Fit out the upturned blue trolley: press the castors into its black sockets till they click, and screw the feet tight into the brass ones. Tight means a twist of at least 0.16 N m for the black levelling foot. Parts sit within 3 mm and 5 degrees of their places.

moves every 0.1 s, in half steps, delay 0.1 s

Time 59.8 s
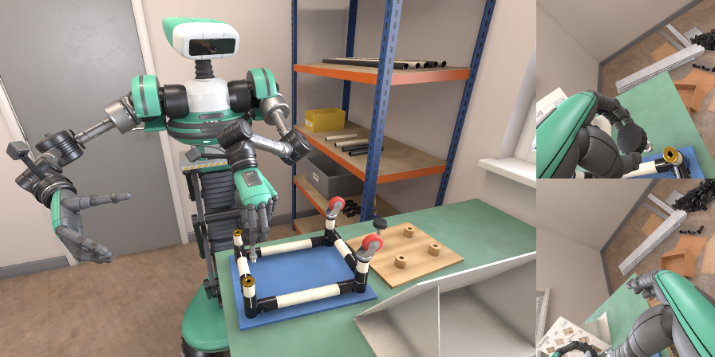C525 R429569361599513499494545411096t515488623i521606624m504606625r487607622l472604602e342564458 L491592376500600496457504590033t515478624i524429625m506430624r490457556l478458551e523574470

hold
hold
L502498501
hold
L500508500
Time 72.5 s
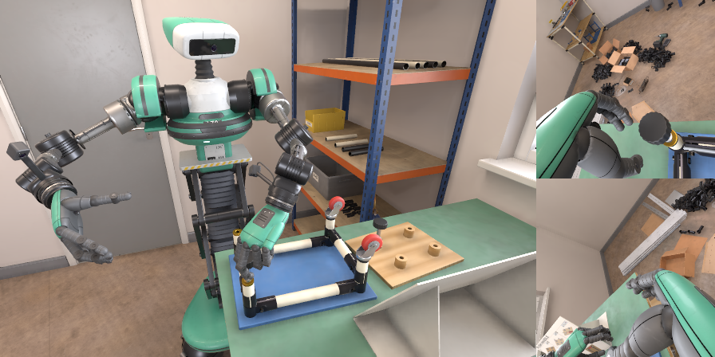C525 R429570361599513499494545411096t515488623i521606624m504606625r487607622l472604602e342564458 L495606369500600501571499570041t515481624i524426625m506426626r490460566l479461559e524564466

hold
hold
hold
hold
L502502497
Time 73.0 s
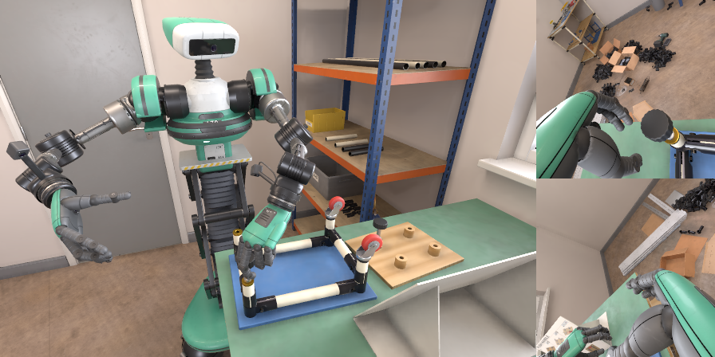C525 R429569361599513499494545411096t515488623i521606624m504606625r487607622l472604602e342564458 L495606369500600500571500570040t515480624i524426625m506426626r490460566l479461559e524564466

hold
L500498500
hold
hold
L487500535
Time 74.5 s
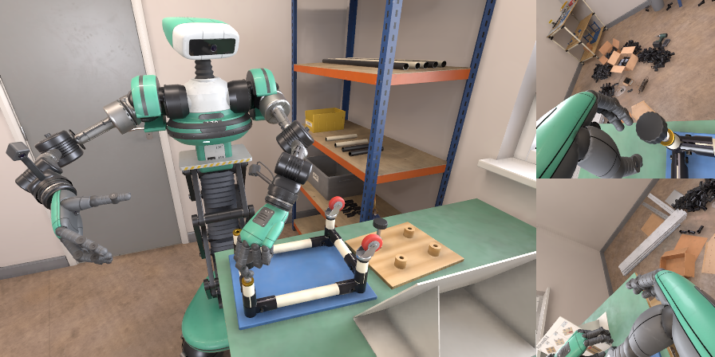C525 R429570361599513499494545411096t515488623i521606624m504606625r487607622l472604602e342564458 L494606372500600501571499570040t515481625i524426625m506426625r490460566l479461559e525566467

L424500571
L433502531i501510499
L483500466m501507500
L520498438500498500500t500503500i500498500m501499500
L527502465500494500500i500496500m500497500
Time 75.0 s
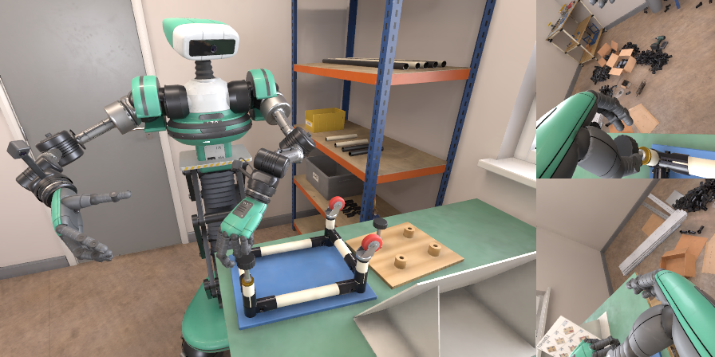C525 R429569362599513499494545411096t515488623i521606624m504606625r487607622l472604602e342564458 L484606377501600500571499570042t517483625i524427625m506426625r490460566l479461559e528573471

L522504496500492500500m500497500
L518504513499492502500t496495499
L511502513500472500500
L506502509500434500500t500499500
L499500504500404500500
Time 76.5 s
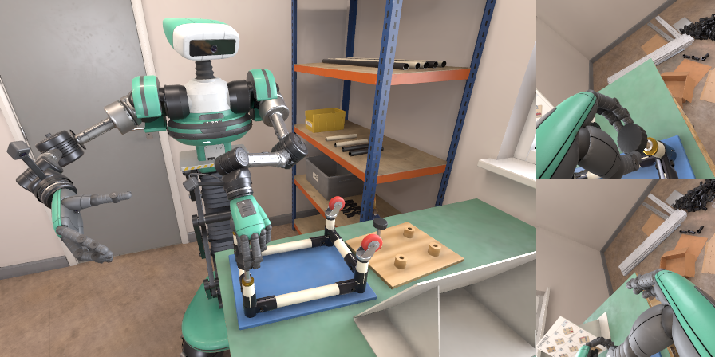C525 R429569362599513499494545411096t515488623i521606624m504606625r487607622l472604602e342564458 L488607377500600500461500592033t515477624i524428625m506430624r490460564l479461557e521578472

Lt504460483i498522493m500519493r500500497l501499498
Lm500518493r500500497l500500498
L501498498500512500500i497521494r500500497l500500498
L501498498500534500500l500500498
L501498498500550500500r500499497l500499498
L501498498500556500500
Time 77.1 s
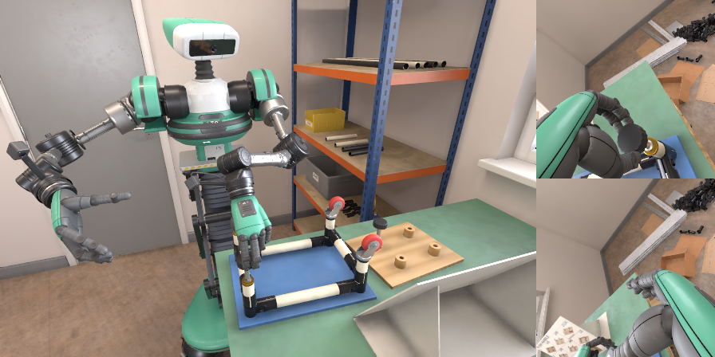C525 R429569361599513499494545411096t515488623i521606624m504606625r487607622l472604602e342564458 L488607377501600500471500596032t515477624i524428625m506430624r490460559l479461554e523578472

L501498498500556500500
L501498498499556502500t501460483i498522493r500499499l500499499e529490508
L500498500499548502500
L500498500500534500500
L497498500500524500500t497460483r499499499l500499499
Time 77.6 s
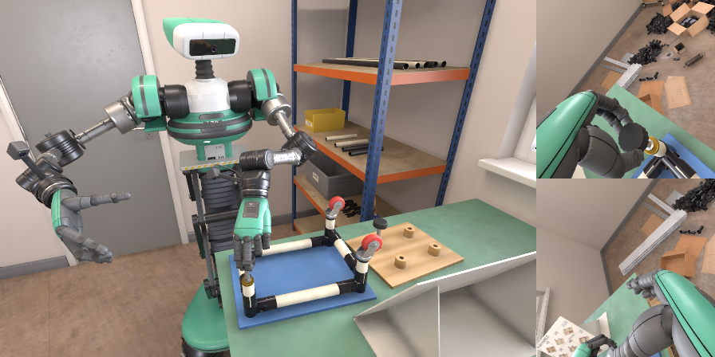C525 R429569361599513499494545411096t515488623i521606624m504606625r487607622l472604602e342564458 L488607376501600500520500598032t519476624i523428625m505431624r490459557l478459552e530576475

L499498502500520500500
L499498502500500500500
Lt494461483i498523493r500499499
hold
hold
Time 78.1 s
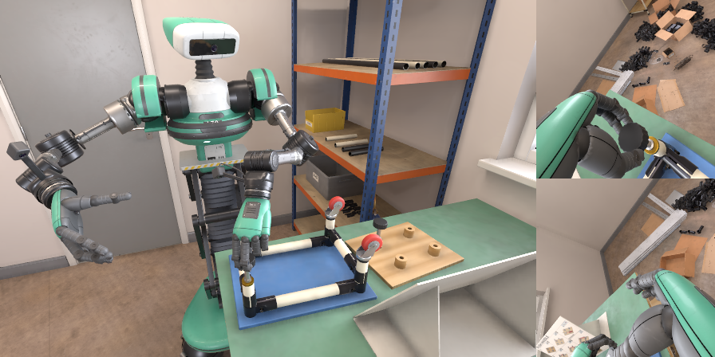C525 R429570361599513499494545411096t515488623i521606624m504606625r487607622l472604602e342564458 L488607376501600500524500597032t520476624i523427625m505431624r490458556l478458551e530576474

Lt494461483
Lt497465486i499521494m501515494
L500500500500500500500t496483496i500510498m501507498
L500500500500496500500t500501500i499500500m500499500
L499500502500496500500i499499500
L500498500500496500500t500501500i499498500m499498500
L500486500500496500500t500501500i500498500m500498500
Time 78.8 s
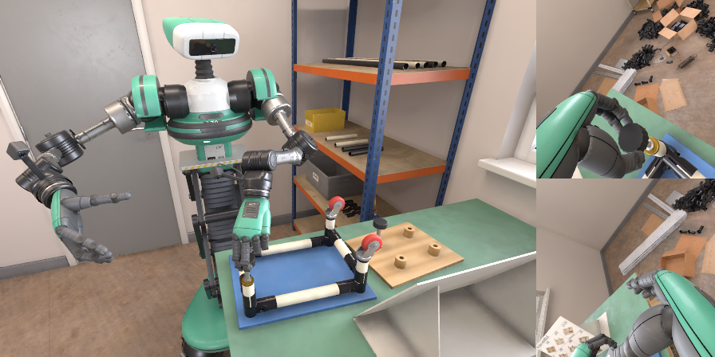C525 R429569361599513499494545411096t515488623i521606624m504606625r487607622l472604602e342564458 L488607376501600500522500598036t520479624i523426625m505430625r490457556l478458551e530576475

L500470500t500503500i500496500m500496500
L504456505497498500500t498511499i501491500m501490500r500502504l500502504
L509450509492494501500t497510500r500501504l500501503
L519444514483488503500t496506500i501497500r500502507l501502506
L531438522476484502500i500501500m501498500l500500503
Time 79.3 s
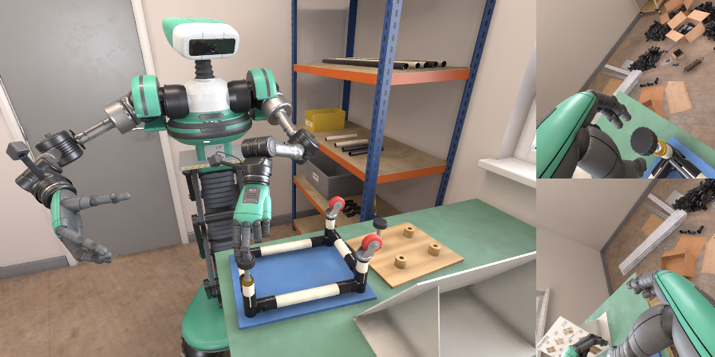C525 R429570361599513499494545411096t515488623i521606624m504606625r487607622l472604602e342564458 L489598377501600496517504598055t517488624i524417625m505420625r490459559l478459554e531575474

L545436533470480503500t498499500r500500504l500500503
L558440539470478503500r500500502l500500502
L571448546470476503500r500500502
L579456552473476503500r500500502
L588466556476474502500l501500501
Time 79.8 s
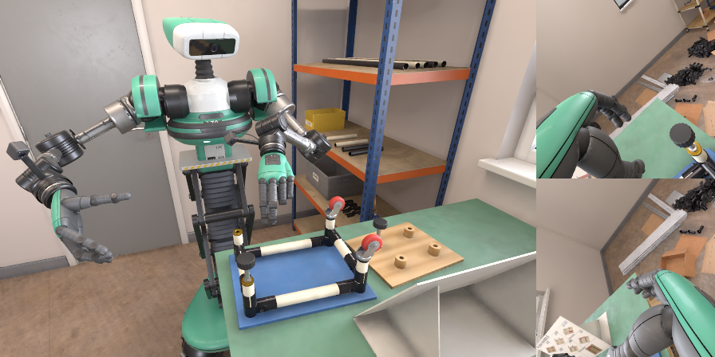C525 R429570361599513500494545411096t515488623i521606624m504606625r487607622l472604602e342564458 L503582386501595470498530595054t515488624i523418625m506419625r490460565l478460558e544580486

L594476558479474502500r500500501e557506578
L597486557486474502500l501501501e553500580
L598494558492472501500e546494577
L598500558497472500500
L598510556500472500500
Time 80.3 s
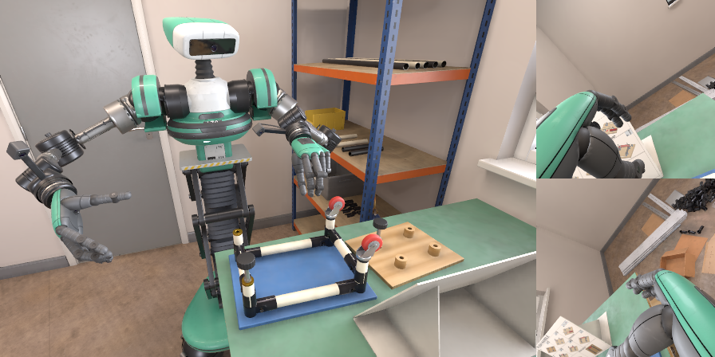C525 R429569361599513499494545411096t515488623i521606624m504606625r487607622l472604602e342564458 L528577400508590457475544586054t515488624i523418625m506419625r490460566l479461559e557581507

L596518555502472501500
L596522555503472502500
L596528555503472502500
L595534553505472504500e524468569
L591540551508472506500
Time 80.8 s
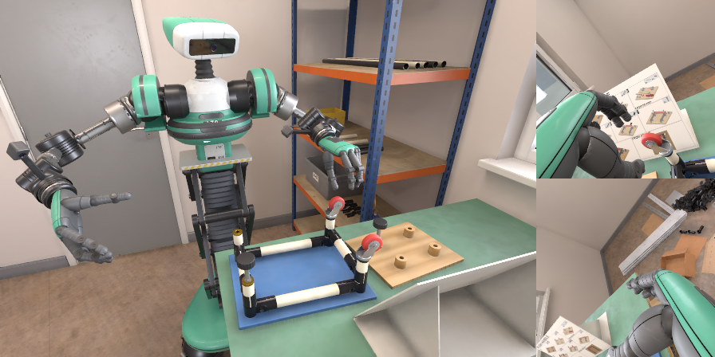C525 R429570361599513500494545411096t515488623i521606624m504606625r487607622l472604602e342564458 L553583415517591461454542578054t515488624i523418625m506419625r490460566l479461559e565577526

L591546548511472508500
L588554546517472510500
L583558542521472512500
L576564538521474515500
L569570535522474518500
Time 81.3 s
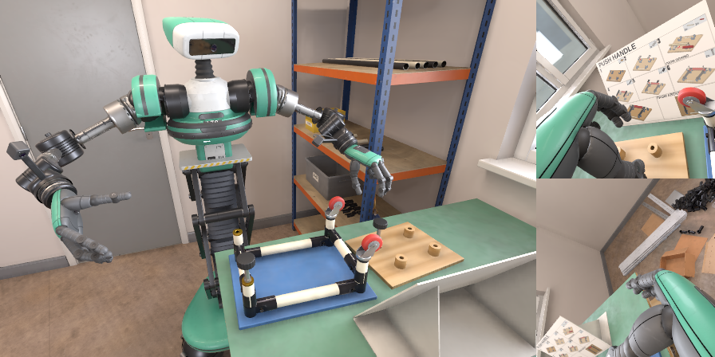C525 R429569361599513499494545411096t515488623i521606624m504606625r487607622l472604602e342564458 L576597428516596478432527568054t515488624i523418625m506419625r490460566l479461559e569570538

L561572529523476519500
L550570523523478519500
L537560517518482516500e497512480
L526546511513486512500
L515528506508492506500
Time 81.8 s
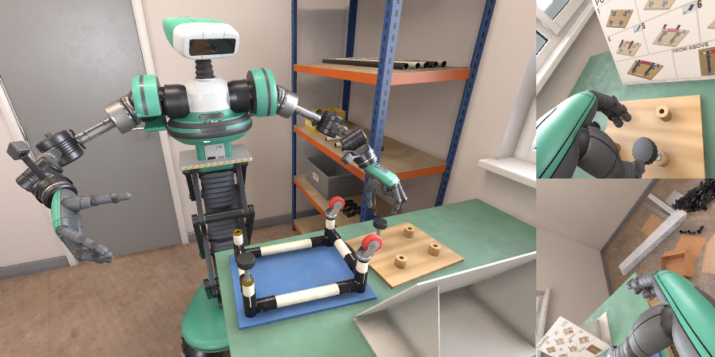C525 R429570361599513499494545411096t515488623i521606624m504606625r487607622l472604602e342564458 L588614435502600497418503557054t515488624i523418625m506419625r490460566l479461559e568573537

L505510504503496502500
hold
hold
hold
hold
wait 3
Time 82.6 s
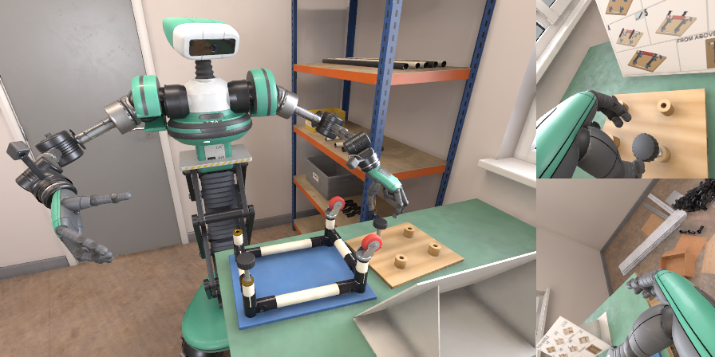C525 R429570361599513499494545411096t515488623i521606624m504606625r487607622l472604602e342564458 L590617436500600500416500554054t515488624i523418625m506419625r490460566l479461559e567574535

L498520503
L496540505
L496546502
L499536502
L500528500
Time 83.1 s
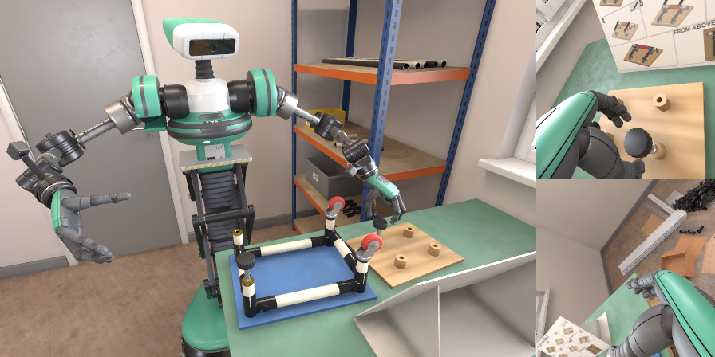C525 R429569361599513499494545411096t515488623i521606624m504606625r487607622l472604602e342564458 L589624436500600500416500555054t515488624i523418625m506419625r490460566l479461559e566576536

L500522500
L500514500
hold
hold
Lt500497500i500503500m500502500
Lt500491500i500508500m500508500
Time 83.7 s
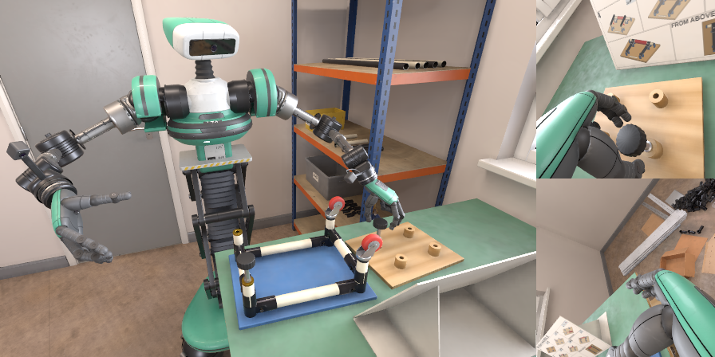C525 R429569361599513499494545411096t515488623i521606624m504606625r487607622l472604602e342564458 L589628436500600500416500554054t515488624i523418625m506419625r490460566l479461559e565578536

Lt500488500i500512500m500511500
Lt500489500i500512500m500511500
Lt500498500i500502500m500501500
Lt501488498i499504499m500503499r500500498l500500498
Lt502477494i499509497m500507497r500500497
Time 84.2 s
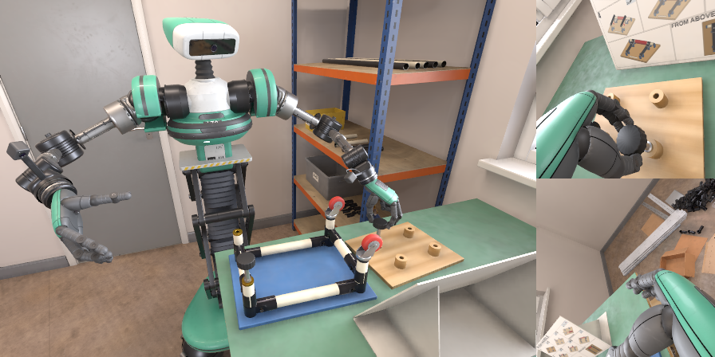C525 R429569361599513499494545411096t515488623i521606624m504606625r487607622l472604602e342564458 L589628436500600500416500554037t515480625i524428626m506428625r490460566l479461559e565578536

Lt503474492i499512496m500511496l501500497
Li499513497r500500497
Lt502475492i498516496m499514496r500500497l501499497
hold
Lr500500497l500500498
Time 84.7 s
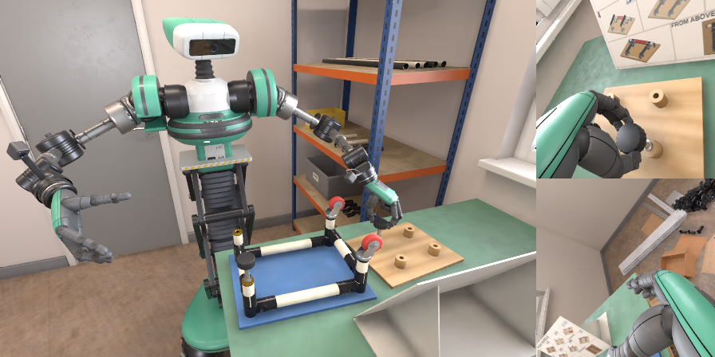C525 R429569361599513499494545411096t515488623i521606624m504606625r487607622l472604602e342564458 L589628436500600500416500554033t515477624i524428625m506429625r490460561l479460555e565578536

Lt502474492m500512496l500500498
L500496500r500499497l500500498
L500484500
L499470502
L497452500498504499500r499499498l500499499
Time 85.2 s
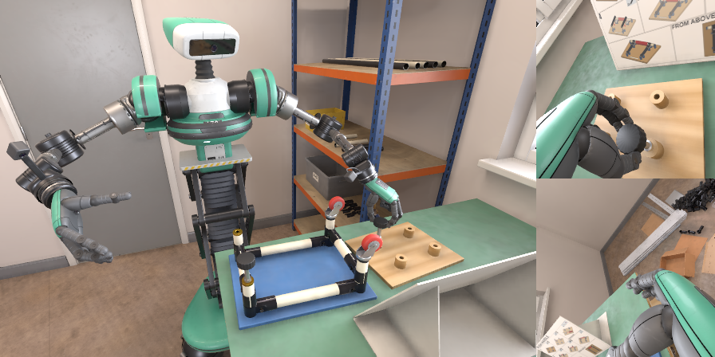C525 R429570361599513499494545411096t515488623i521606624m504606625r487607622l472604602e342564458 L589626436500600500416500554033t515477624i524428625m506430625r490459558l479460552e565577536

L493436500498508496500
L484414501493514493500
L477398501490520490500e523446526
L467390501488524489500r500498499l500499499
L461390499488524489500
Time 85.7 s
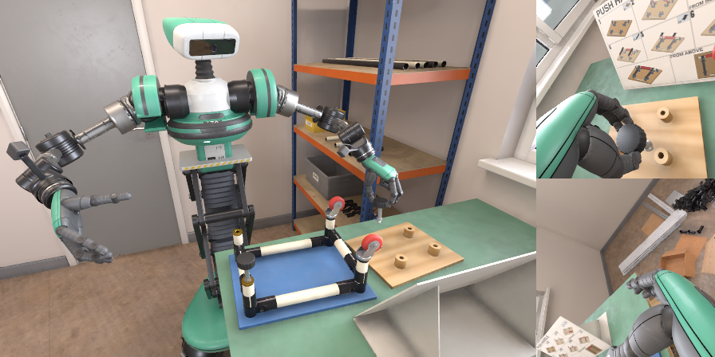C525 R429570361599513499494545411096t515488623i521606624m504606625r487607622l472604602e342564458 L586606436506600494423508564033t515477624i524428625m506430625r490458557l478459552e569569540

L452392498490524490500
L445396497491526491500
L436402496493526493500
L429410496495524494500
L422416496496524495500
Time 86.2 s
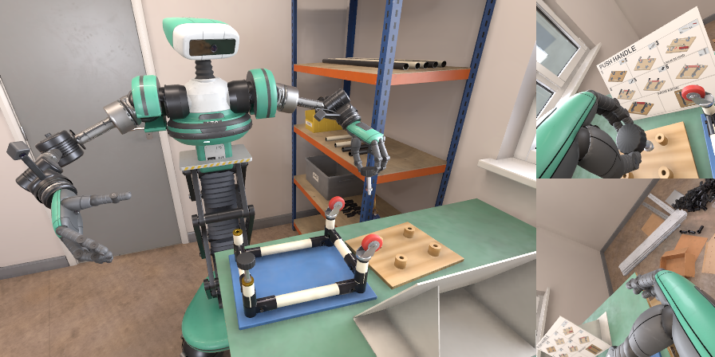C525 R429570361599513499494545411096t515488623i521606624m504606625r487607622l472604602e342564458 L572579435512598483440520578033t515477624i524428625m506430625r490457556l478458551e573558543

L416424494498524496500
L407434492498524499500
L401444490499526502500
L395456488500526503500
L392468489502526501500
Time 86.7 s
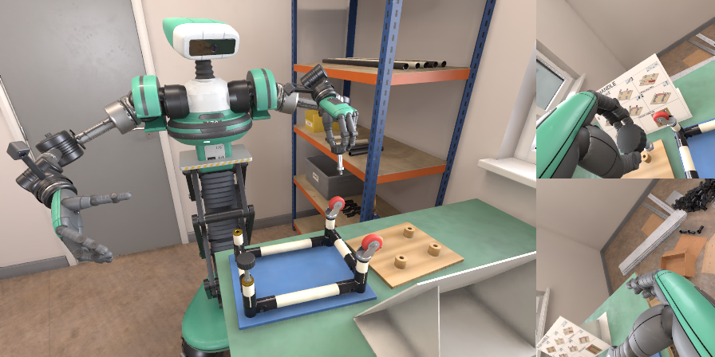C525 R429569361599513499494545411096t515488623i521606624m504606625r487607622l472604602e342564458 L549561432510597479459523588033t515477624i524428625m506430625r490457556l478458551e574557532

L388480488502526501500
L387490490500524503500
L387504490502524504500
L388516488503526502500
L391530488506526502500
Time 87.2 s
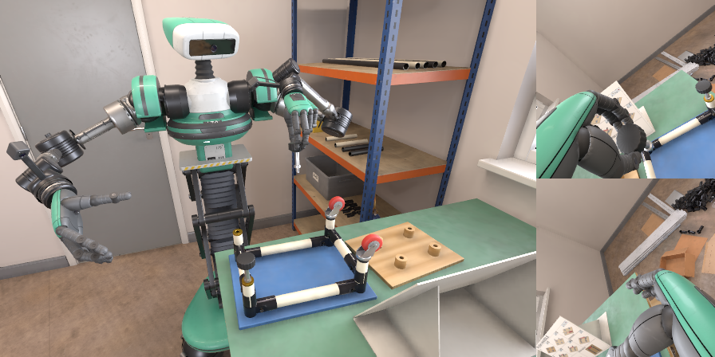C525 R429569361599513499494545411096t515488623i521606624m504606625r487607622l472604602e342564458 L519558429504598479480521596033t515477624i524428625m506430625r490457556l478458551e568564510

L395542488508524503500
L401554488509524501500
L407564489510526500500
L415574491513526499500
L423584491513524499500
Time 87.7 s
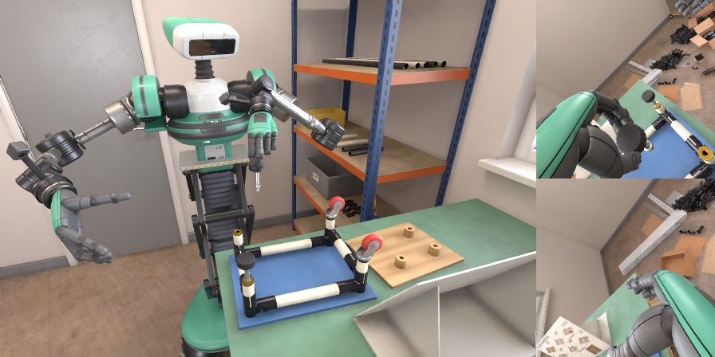C525 R429570361599513499494545411096t515488623i521606624m504606625r487607622l472604602e342564458 L492572426499599487502513599033t515477624i524428625m506430625r490457556l478458551e557571495

L435590490513524499500
L447590491514522498500
L465576494511518498500e486518502
L477556498508514499500
L491528499
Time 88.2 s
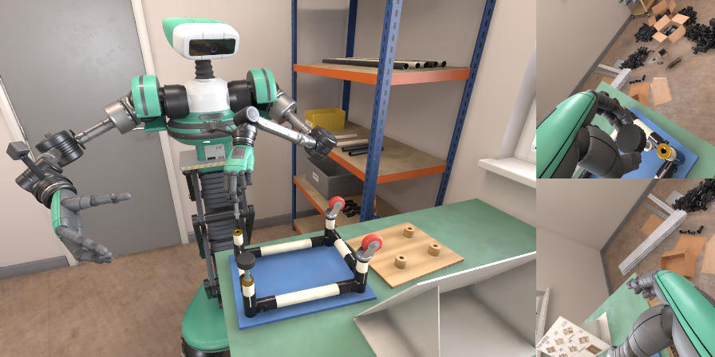C525 R429570361599513499494545411096t515488623i521606624m504606625r487607622l472604602e342564458 L478593425500600499522501598033t515477624i524428625m506430625r490457556l478458551e550579492

L497508500
hold
hold
L500514503
L500530503
L500534503
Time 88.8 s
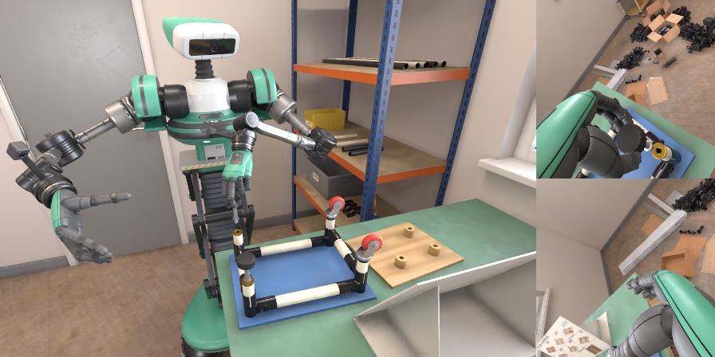C525 R429570361599513499494545411096t515488623i521606624m504606625r487607622l472604602e342564458 L477597425500600500523500597033t515477624i524428625m506430625r490457556l478458551e550580493

L502526501
L502520501
L500516500
L500514500
L500512500500508500500
